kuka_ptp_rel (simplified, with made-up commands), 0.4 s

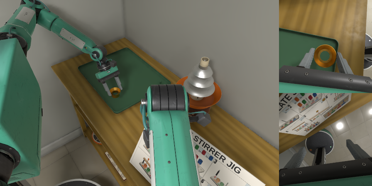R joints 99 50 -84 123 -78 97 -106, 460 -198 354, 0 0 -100, 0 -100 0, 110. L joints 65 86 -98 120 -84 36 -47, 425 353 95, 21 -50 -84, -93 -36 -2, 58. Torso joints 760. Camera 332 -462 878, 19 68 -71, 96 -29 -2

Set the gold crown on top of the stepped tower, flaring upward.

R: PTP_REL {A1 -0.18, A2 0.00, A3 -0.11, A4 -0.04, A5 -0.21, A6 -0.13, A7 -0.07}
L: PTP_REL {A1 9.31, A2 -3.03, A3 4.10, A4 0.07, A5 2.73, A6 10.44, A7 6.90}
L: GRIP(48.6)
SET_torso({t1 1.6})
